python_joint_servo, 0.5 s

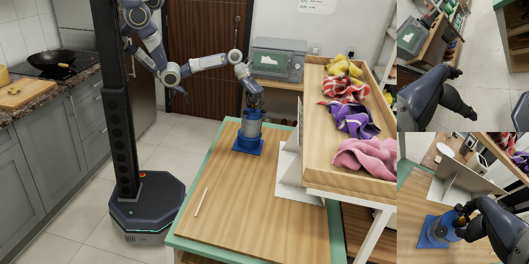R joints -18 30 16 75 -31 -74 38, 592 -212 1046, 0 0 -100, 81 -59 0, 28, tips 14 25 125, 24 68 126, 6 68 126, -10 41 59, -22 40 53. L joints 2 -39 12 80 35 -5 -26, 190 289 797, 0 0 -100, -96 -29 0, 96, tips 15 12 123, 21 -106 124, 4 -106 125, -13 -107 122, -28 -104 102. Torso joints 815. Base. Camera 370 -1440 1655, -2 85 -53, 100 4 2
right.servo_j([-0.312, 0.517, 0.284, 1.307, -0.533, -1.288, 0.669])
right.gripper.move(0.028)
right.move_thumb(0.014, 0.025, 0.125)
right.move_index(0.024, 0.068, 0.126)
right.move_middle(0.006, 0.068, 0.126)
right.move_ring(-0.010, 0.041, 0.059)
right.move_little(-0.022, 0.040, 0.053)
left.servo_j([0.028, -0.687, 0.217, 1.390, 0.616, -0.087, -0.449])
left.gripper.move(0.096)
left.move_thumb(0.015, 0.012, 0.123)
left.move_index(0.021, -0.106, 0.124)
left.move_middle(0.004, -0.106, 0.125)
left.move_ring(-0.013, -0.107, 0.122)
left.move_little(-0.028, -0.104, 0.102)
torso.move(0.815)
base.move(0.000, 0.000, 0.000)

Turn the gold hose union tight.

right.servo_j([0.070, 0.521, 0.118, 1.286, 0.300, -1.266, -0.612])
right.gripper.move(0.031)
right.move_thumb(0.014, 0.023, 0.125)
right.move_index(0.024, 0.070, 0.125)
right.move_middle(0.006, 0.069, 0.126)
right.move_ring(-0.010, 0.041, 0.061)
right.move_little(-0.021, 0.038, 0.056)
left.servo_j([0.030, -0.686, 0.218, 1.390, 0.614, -0.089, -0.450])
